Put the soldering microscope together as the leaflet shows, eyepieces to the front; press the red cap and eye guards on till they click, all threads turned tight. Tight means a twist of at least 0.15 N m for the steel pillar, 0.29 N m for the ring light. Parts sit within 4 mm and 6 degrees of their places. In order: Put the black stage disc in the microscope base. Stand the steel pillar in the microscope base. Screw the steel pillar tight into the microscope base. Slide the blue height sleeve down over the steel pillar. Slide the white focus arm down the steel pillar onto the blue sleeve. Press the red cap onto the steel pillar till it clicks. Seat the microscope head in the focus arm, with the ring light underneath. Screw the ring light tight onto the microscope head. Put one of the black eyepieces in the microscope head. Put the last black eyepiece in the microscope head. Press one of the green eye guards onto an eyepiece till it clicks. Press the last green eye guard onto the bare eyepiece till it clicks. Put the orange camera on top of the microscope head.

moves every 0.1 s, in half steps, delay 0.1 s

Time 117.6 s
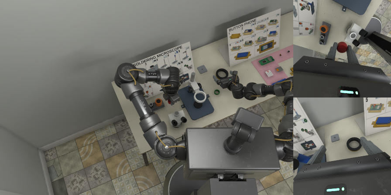C564 R607891478477548584596499527110e675816407 L519859418500600500553500415031e464766408

R538576527513502505500e477584467 L579492601502494499500e596498535
R523554518508502503500e480562474 L579502601502494499500
R510530509 L582506602502494499500
L581508600502494499500
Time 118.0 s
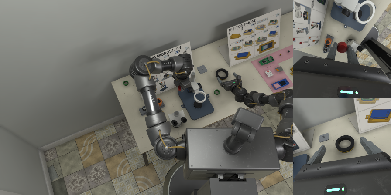C564 R617907484477540589597500525110e672833400 L534856438500600499557500418031e483762415

L577510595503494501500
L570510590503494501500
L555508570
L539506549502496499500
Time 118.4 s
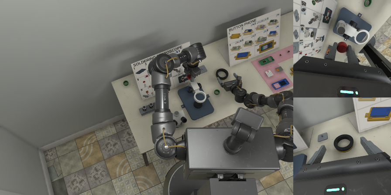C564 R617909485477539589597500525110e671835399 L550857457500600500560500420031e506767419

L518504527
L504502509
hold
hold
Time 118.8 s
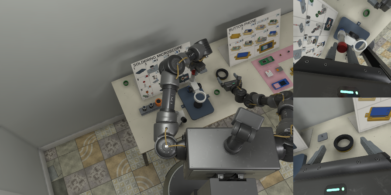C564 R617909485477539589597500525110e671835399 L555858464500600500562500421031e516770419

hold
hold
hold
hold
